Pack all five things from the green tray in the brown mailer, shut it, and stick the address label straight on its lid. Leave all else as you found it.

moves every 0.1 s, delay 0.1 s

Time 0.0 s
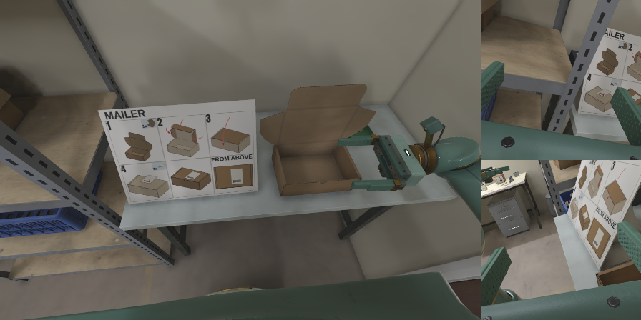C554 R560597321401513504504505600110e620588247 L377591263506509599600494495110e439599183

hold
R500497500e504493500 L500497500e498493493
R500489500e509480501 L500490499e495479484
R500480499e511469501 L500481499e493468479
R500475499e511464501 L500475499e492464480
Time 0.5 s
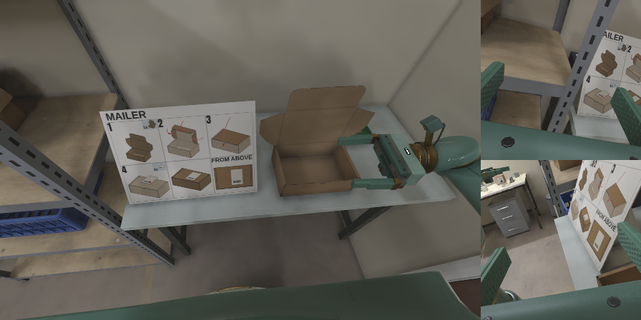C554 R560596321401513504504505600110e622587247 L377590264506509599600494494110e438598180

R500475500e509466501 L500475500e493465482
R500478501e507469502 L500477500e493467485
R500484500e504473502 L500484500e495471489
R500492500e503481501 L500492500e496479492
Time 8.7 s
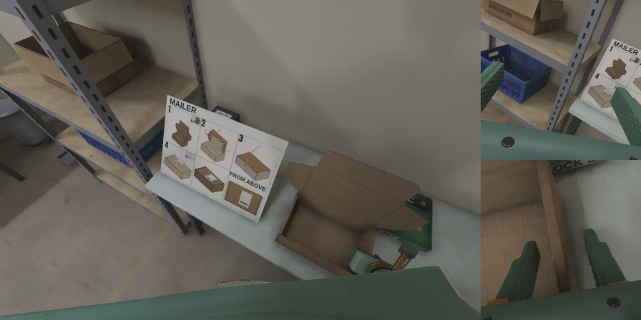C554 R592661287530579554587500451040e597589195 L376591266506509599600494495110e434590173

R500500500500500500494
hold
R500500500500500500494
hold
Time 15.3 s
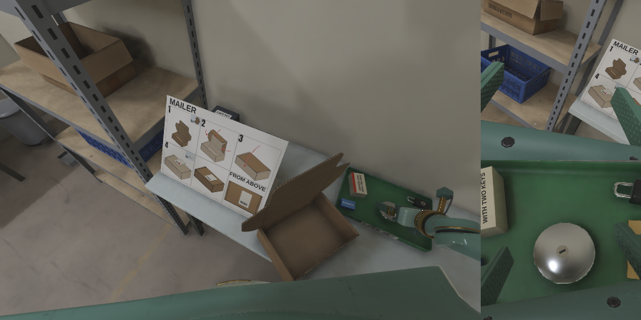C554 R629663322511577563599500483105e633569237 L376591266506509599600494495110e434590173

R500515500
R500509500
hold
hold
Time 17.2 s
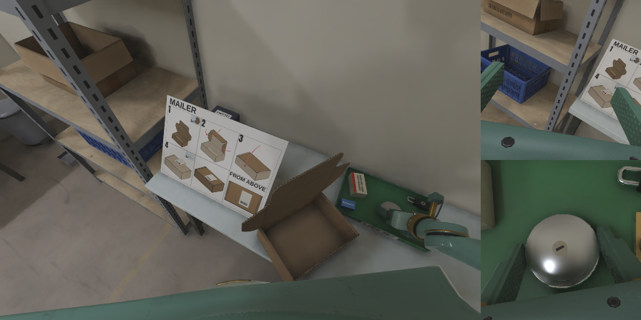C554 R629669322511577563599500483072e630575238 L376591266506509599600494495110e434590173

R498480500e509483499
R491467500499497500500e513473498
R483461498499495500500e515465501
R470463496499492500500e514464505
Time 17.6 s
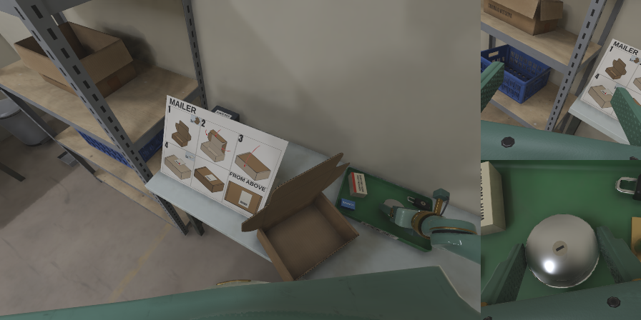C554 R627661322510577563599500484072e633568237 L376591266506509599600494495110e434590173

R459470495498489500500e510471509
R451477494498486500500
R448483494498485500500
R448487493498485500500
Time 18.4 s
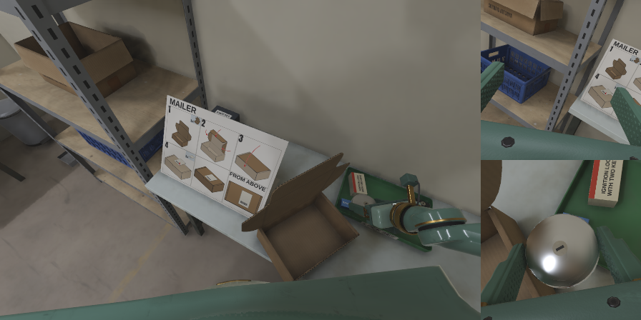C554 R590644316489581558598499520072e638556244 L376591266506509599600494495110e434590173

R446497492498486500500e487534501
R446499492497485500500e484537502
R449503492497486500500
R460515494498489501500
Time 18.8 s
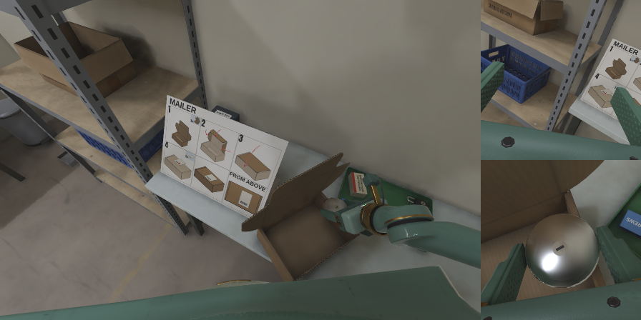C554 R564643313477583550590499543072e631574245 L376591266506509599600494495110e434590173

R474528496499493501500
R488537498
R497540499500499500500
R501536499
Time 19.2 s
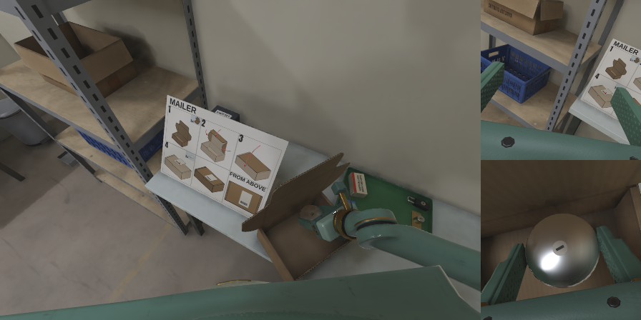C554 R554653311472584547586500550072e625583245 L376591266506509599600494495110e434590173

R501530499
R502524498
R502517498
R502509498
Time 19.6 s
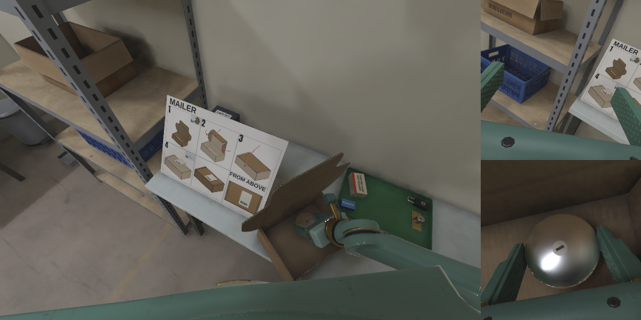C554 R554667311472584547586500551072e620589244 L376591266506509599600494495110e434590173

hold
hold
hold
R500501500500500500513
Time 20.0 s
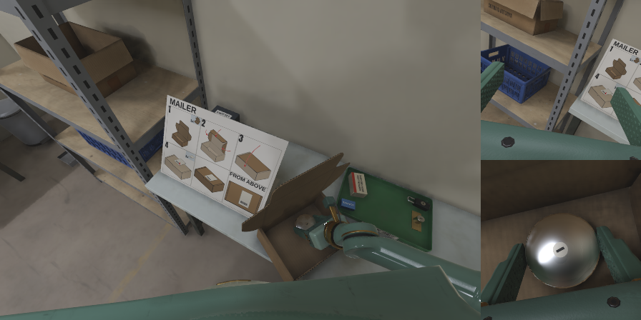C554 R555669311472584547586500551072e620590244 L376591266506509599600494495110e434590173

hold
hold
hold
R500495500
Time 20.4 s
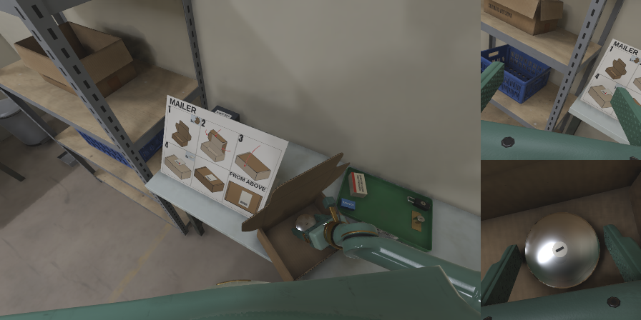C554 R555670310472584547586500551085e619590244 L376591266506509599600494495110e434590173

R501486499
R501474499e509490498
R500462500
R504456502500502499500
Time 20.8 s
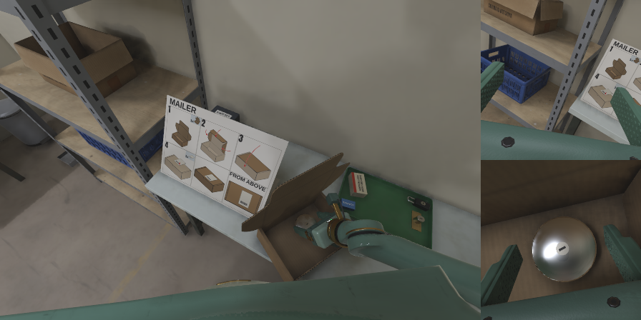C554 R555662310472584547586500551085e622587244 L376591266506509599600494495110e434590173

R514457505500505499500
R527467510500509500497
R540484514500513500500
R549495518500516500500e513476499
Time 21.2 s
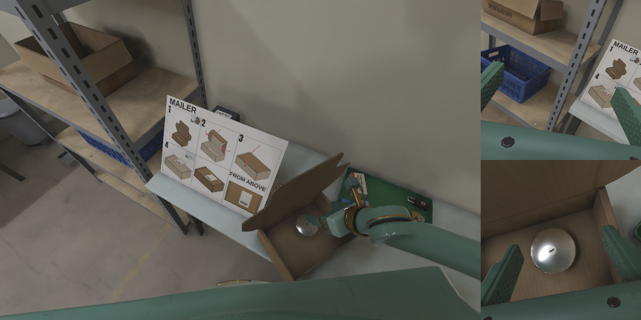C554 R566646314479584550592500539082e631574246 L376591266506509599600494495110e434590173

R550500521500517500500e509482499
R549502524500517500497e506487502
R548503527500518500500e503493504
R545503530500518500500e499501505
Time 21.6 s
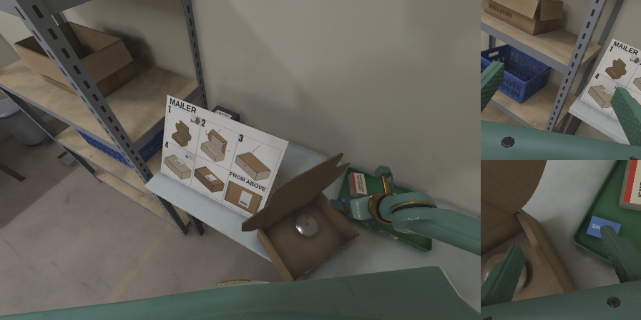C554 R586647324491584553599500515079e634568246 L376591266506509599600494495110e434590173

R542505533500517499500
R539506534501516499497
R536506533501516499500
R530505529500514500500
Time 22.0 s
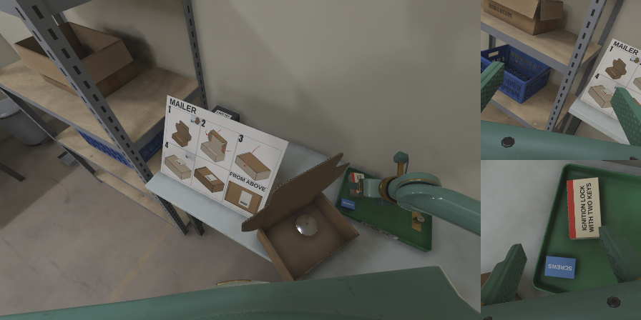C554 R602649336503584554600500494076e632571249 L376591266506509599600494495110e434590173

R521504521500510500500
R513503512500506499500
R505501505
hold
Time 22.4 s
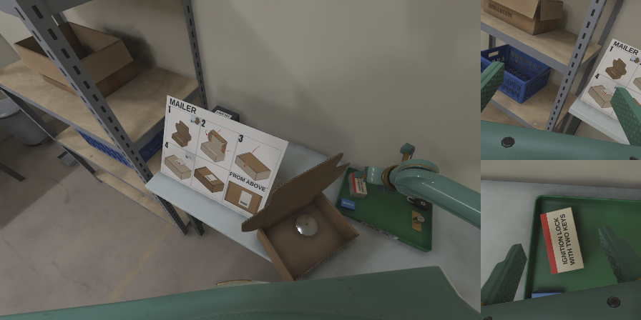C554 R610651345511584553598500481076e629576254 L376591266506509599600494495110e434590173

hold
hold
R499506499500499500495
R498513499501498501492
R499520502501499501492
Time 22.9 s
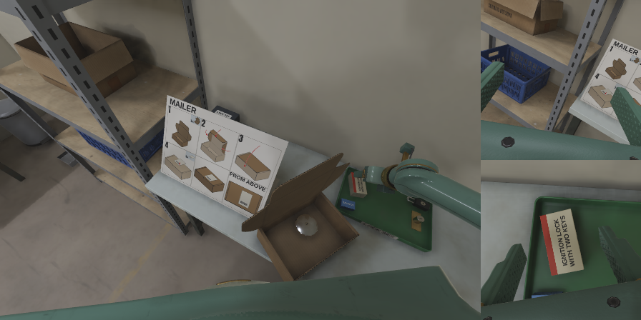C554 R610652344511584553598500481072e628576254 L376591266506509599600494495110e434590173

R501524505500500500494
R501525506
R500523503
R500519501
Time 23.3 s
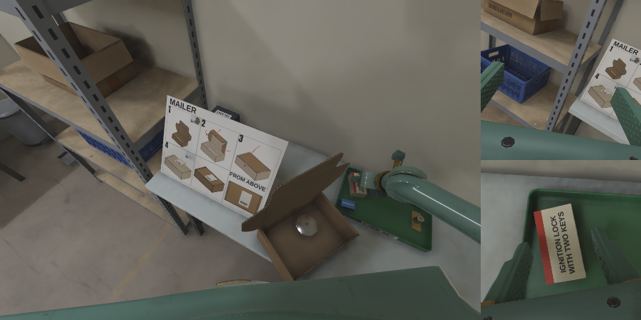C554 R610663346510584553598500482062e623584256 L376591266506509599600494495110e434590173

R500515500e491512499
R500509500e494508498
hold
hold
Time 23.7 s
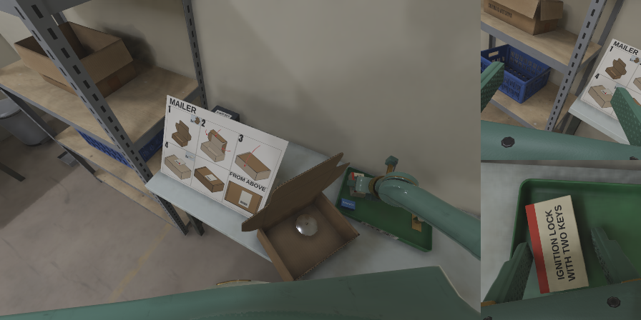C554 R609668346509584553598500482062e620587256 L376591266506509599600494495110e434590173

R500500499500500500492
hold
hold
R500499500500500500492
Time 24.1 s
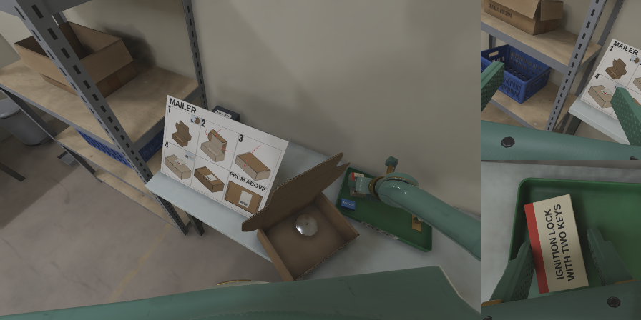C554 R609668346509584553598500482054e620587255 L376591266506509599600494495110e434590173

hold
R500500500500500500492
hold
R500500500500500500492
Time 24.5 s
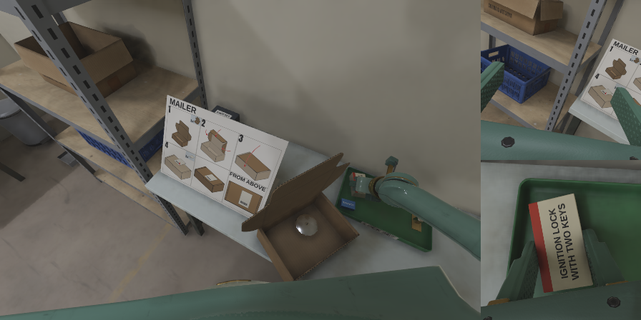C554 R610668346509584554598500482045e620587256 L376591266506509599600494495110e434590173

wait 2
R500491500
R499480499
R496467495500501500500
R491459489498502500500
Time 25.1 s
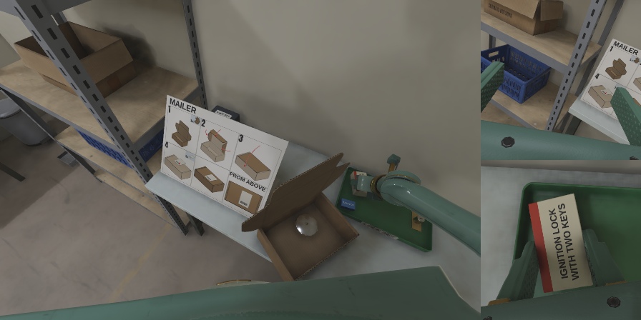C554 R609663345510584553598500482045e624582254 L376591266506509599600494495110e434590173

R483461480496503501500
R475468472495504502500
R470477465495505502500e507491489
R467483462494505502500e503497489
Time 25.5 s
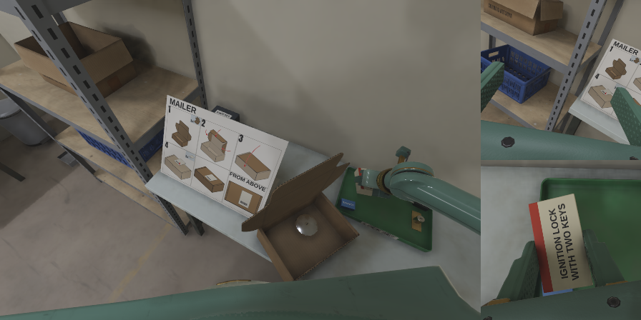C554 R603649338511586550598500478045e629575251 L376591266506509599600494495110e434590173

R465488461493506502500e499503491
R463489461493506503500e496508493
R462491463493506503500
R460493464493506502500
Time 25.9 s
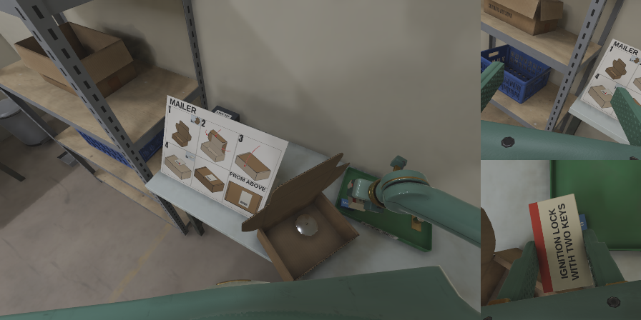C554 R589642322512590541595501470045e629576247 L376591266506509599600494495110e434590173

R458494467493506502500
R456496469493506503500e472535497
R454498470493506503500e465539497
R452500472493506502500e459540497
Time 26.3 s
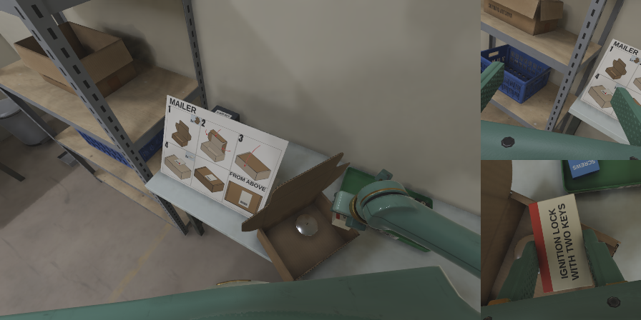C554 R572639308512594532592502461045e622587246 L376591266506509599600494495110e434590173

R452501473494506502500e454539496
R453503475494505502500e452535493
R463515480495504502500
R474528486496503501500
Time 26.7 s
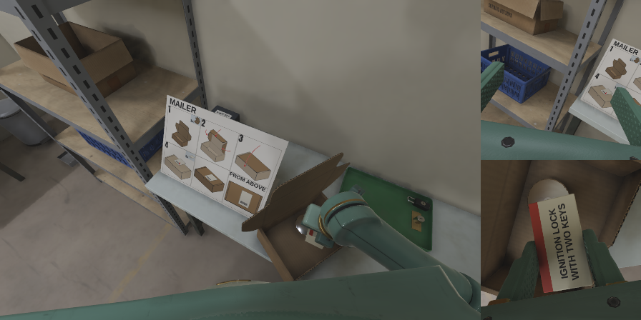C554 R552640296511597522588500453045e604603243 L376591266506509599600494495110e434590173

R487537493498502501500
R496540498
R501537500
R501531500
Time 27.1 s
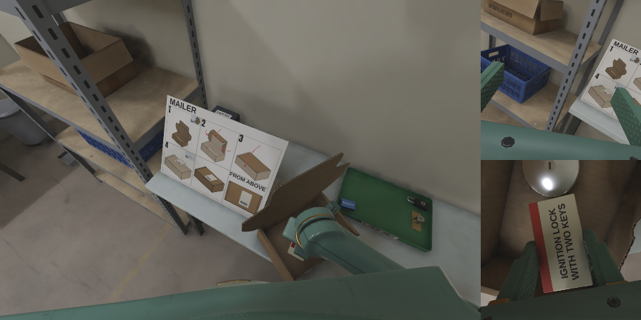C554 R545657292511598518587499450045e600605244 L376591266506509599600494495110e434590173

R500525498
R499519496
R497515494
R497515494
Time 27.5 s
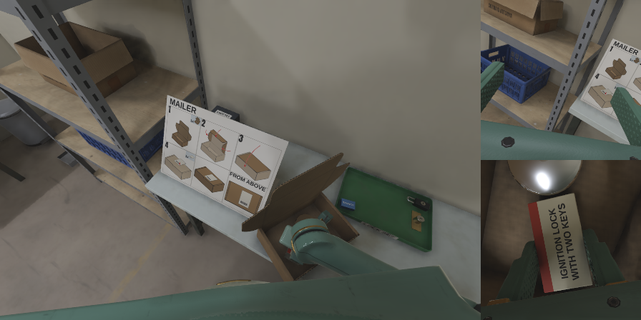C554 R544666291511598519587500451045e600605244 L376591267506509599600494495110e434590173

R499510497
R500505499
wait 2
R500500500500500500500
hold
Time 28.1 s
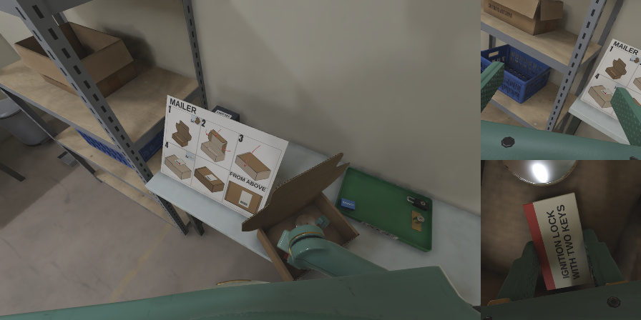C554 R543668290511598519587500451045e599605243 L376591267506509599600494495110e434590173

hold
hold
R500499500
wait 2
R500500500
R500500500500500500513
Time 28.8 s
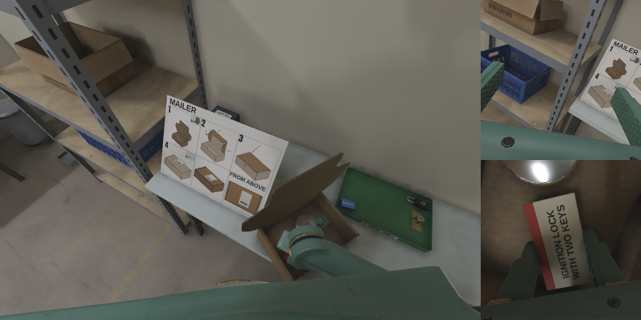C554 R543668290511598519587500451045e599605243 L376591266506509599600494495110e434590173

hold
hold
hold
R500498500
R500491499499500501500
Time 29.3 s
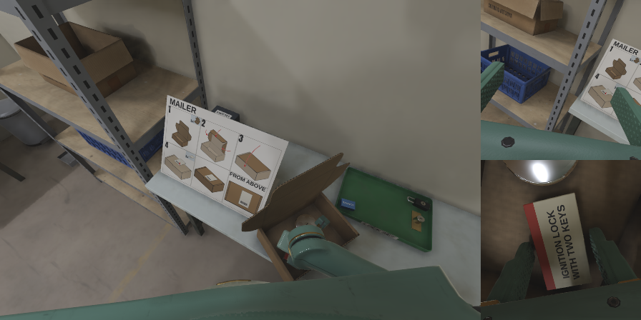C554 R543668290511598519587500451058e599605243 L376591266506509599600494495110e434590173

R501481499
R501467499
R503457501500500499500
R514457504502501498500
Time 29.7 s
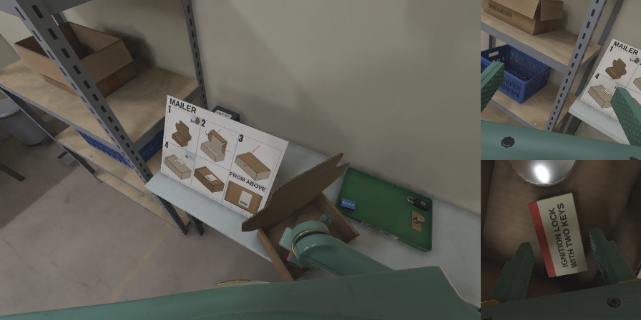C554 R544660290510598518587500451058e600605242 L376591266506509599600494495110e434590173

R529466507503503497503
R543483509504505496500
R552497512505505495500e538473497
R556503513506505495500
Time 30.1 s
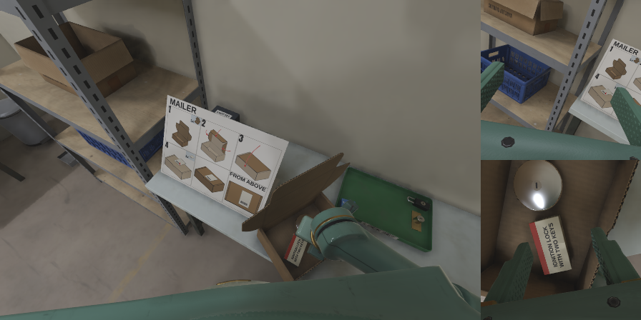C554 R554646292514597522585500447061e607600241 L376591266506509599600494495110e434590173

R556503512506506495504
R556502512506506495500
R556502513505505495500
R555503513505505495500
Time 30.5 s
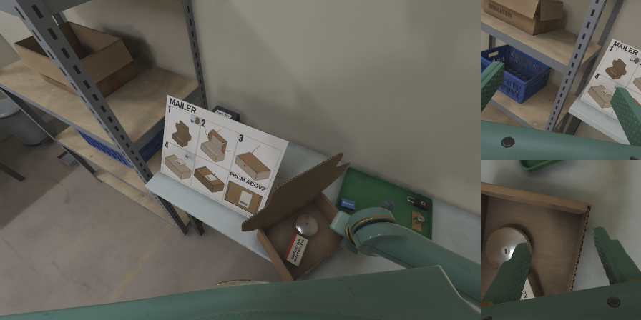C554 R581648298524593529580499440065e627580241 L376591266506509599600494494110e434590173

R555503512506506495504
R555502512506506495500
R555501512506505495500
R555502512506505495500e511472504
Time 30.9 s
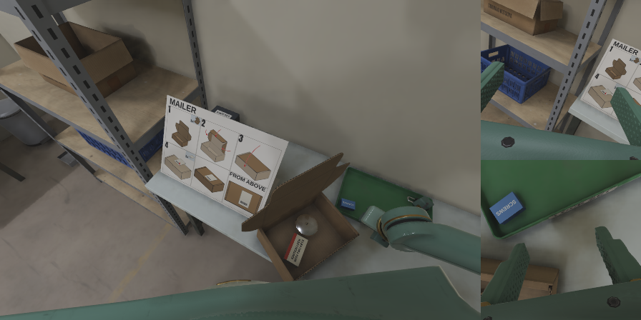C554 R605649304533588534575498433069e635565243 L376591266506509599600494494110e434590173

R555502512506506495504
R555502512506506495500
R555502512506505494500
R553502511505505495500
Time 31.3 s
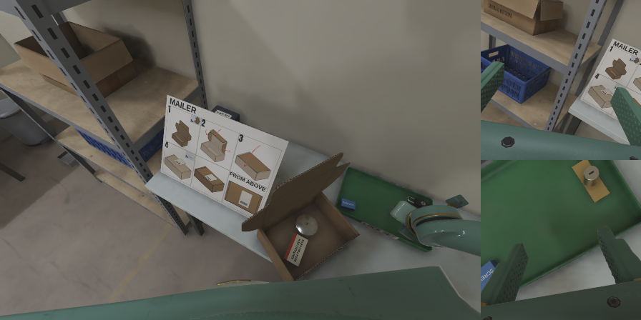C554 R628650309541582539569499428073e638556245 L376591266506509599600494495110e434590173

R548502509505505496503
R537501507504504496500
R526501505503503497500
R513500503
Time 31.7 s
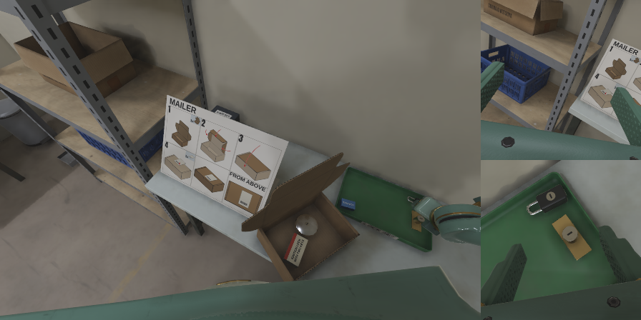C554 R645651312548578541565500424076e638554246 L376591266506509599600494495110e434590173

hold
hold
R500501500500500500492
R501507501
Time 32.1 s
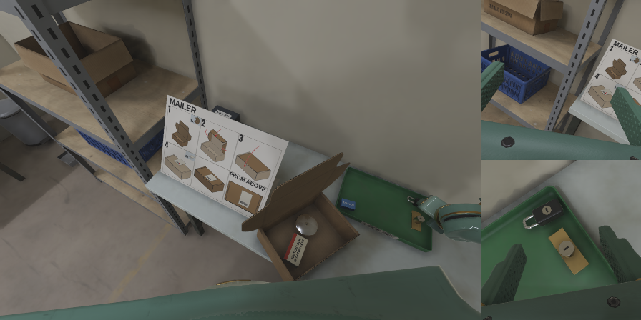C554 R648651313549576542564500423076e638555246 L376591266506509599600494495110e434590173

R503513503500500500492
R503520505
R503525505500500500492
R502525503
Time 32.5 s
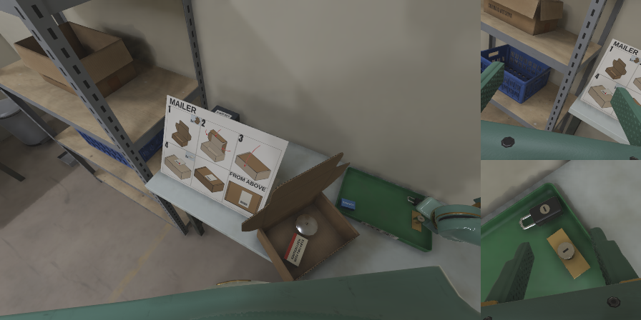C554 R650658315549577541564500423051e635566243 L376591266506509599600494495110e434590173

R501522502500500500492
R500519500
R499515500500500500494
R499509500
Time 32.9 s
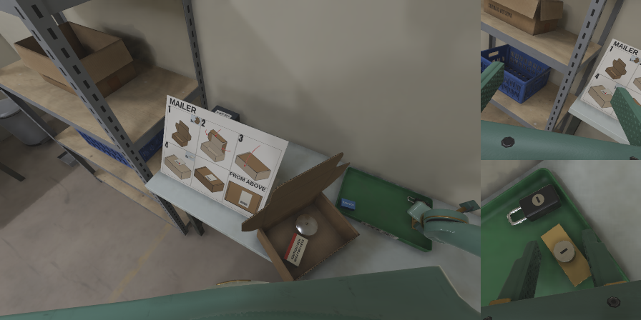C554 R650667315549577541564500423037e631574243 L376591266506509599600494495110e434590173

hold
R500500499
R500500499500500500492
hold
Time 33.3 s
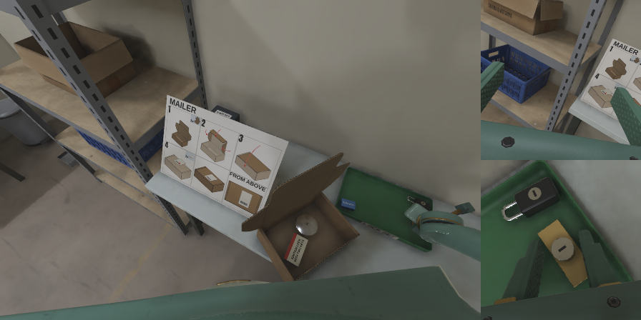C554 R650669315549577541564500423037e630575243 L376591266506509599600494495110e434590173

R500499500500500500492
hold
R500500500500500500492
R500500500
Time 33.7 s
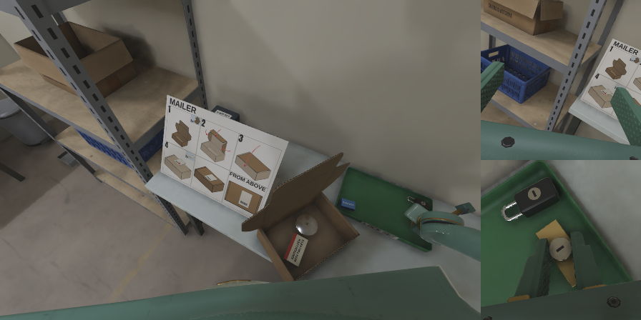C554 R650669315549577541564500423022e630575243 L376591266506509599600494495110e434590173

hold
hold
R500489500
R497478500
R488468500500498499500
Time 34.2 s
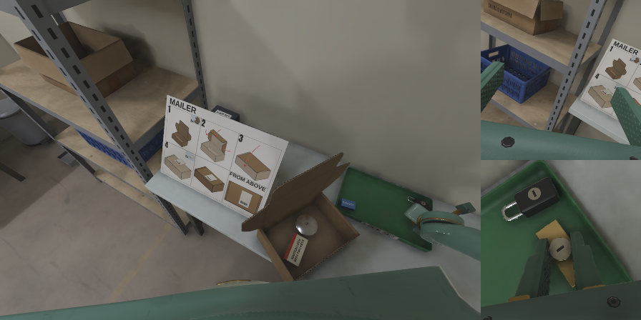C554 R650666315549577541564500423021e632571243 L376591266506509599600494495110e434590173

R478464499500496499500
R464470499500493500500
R452480498499491500500
R446489498499490500500
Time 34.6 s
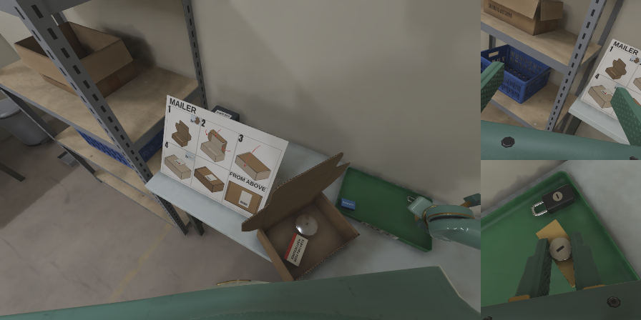C554 R641654315547576544568500427021e636561244 L376591266506509599600494495110e434590173

R445493498500489500500
R444494498501489500500e491522490
R445494497500489500500e489525490
R445495498500489500500
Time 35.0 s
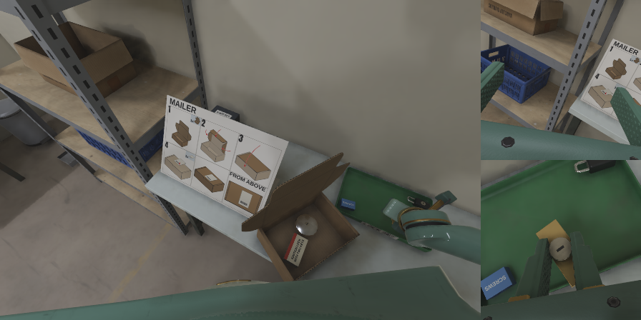C554 R618650314540576550579499438021e634566241 L376591266506509599600494495110e434590173

R445495498500489501500
R444494498500489501500
R444494497500490500500
R444494497500490500500
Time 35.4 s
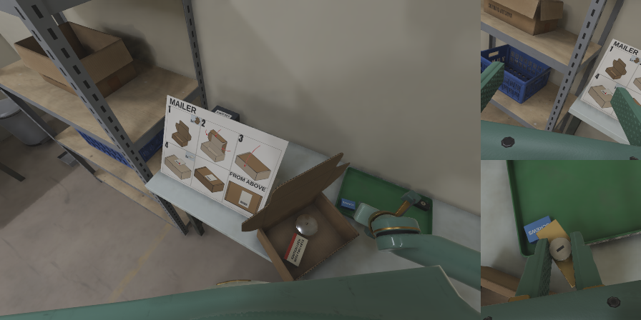C554 R594647313532577556587499451021e628578239 L376591266506509599600494495110e434590173

R445495497500489501500
R445495497500489501500
R447497498500489500500
R455510498500491500500
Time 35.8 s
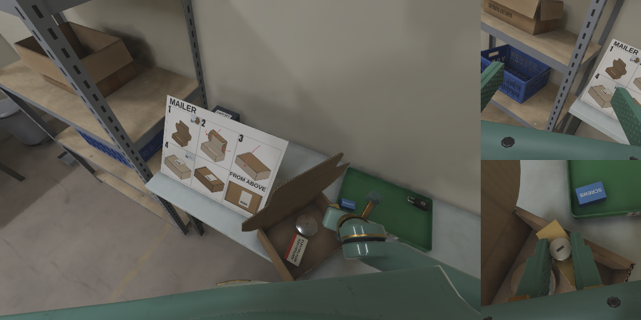C554 R571645311523577560594499465021e617592239 L376591266506509599600494495110e434590173

R468524498500494501500
R484533499500497501500
R496536499
R501530499
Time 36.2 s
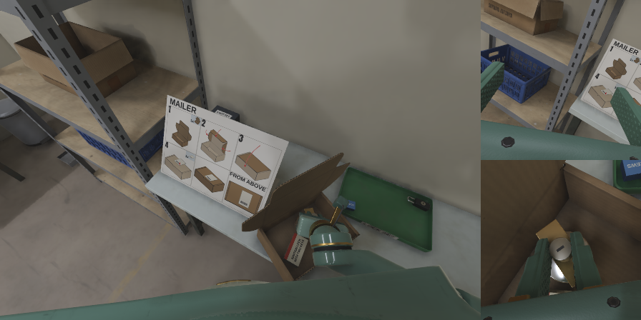C554 R556655311517577562597499474021e608600240 L376591266506509599600494495110e434590173

R501521499
R501511500500500500500
hold
R501502499
